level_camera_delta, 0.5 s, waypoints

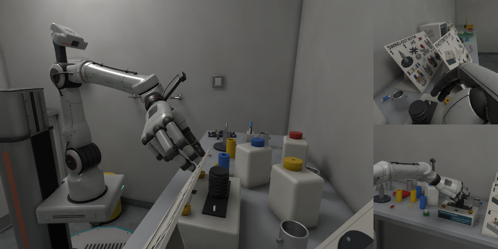R 24 196 477, 65 73 -22, -23 -8 -97, 68, tips 21 22 177, 34 111 178, 9 111 177, -14 57 94, -30 55 85. Base. Camera 1224, 0 23 97, 100 0 0

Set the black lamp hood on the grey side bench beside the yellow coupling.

R517495486504526484499t500500500i500500500r500500499l500500500 B500500500
